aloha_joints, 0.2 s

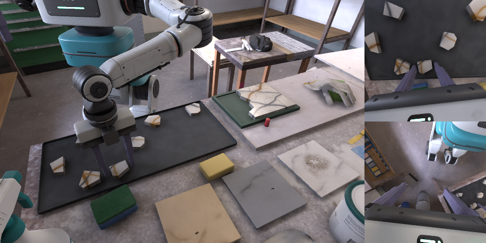R joints 133 49 -98 120 -54 98 -109, 321 -189 291, 0 0 -100, 0 100 0, 128. L joints 84 45 -94 84 -93 82 -99, 525 277 27, 0 0 -100, -67 74 0, 61. Torso joints 303. Camera 870 540 508, -75 -17 -64, -21 98 -2
[1.472, 0.791, -1.634, 1.462, -1.626, 1.432, -1.734, 0.47, 2.316, 0.861, -1.706, 2.095, -0.935, 1.706, -1.897, 1.00, 0.303]

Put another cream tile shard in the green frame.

[1.473, 0.791, -1.633, 1.462, -1.626, 1.432, -1.734, 0.33, 2.316, 0.861, -1.706, 2.095, -0.935, 1.706, -1.897, 1.00, 0.303]
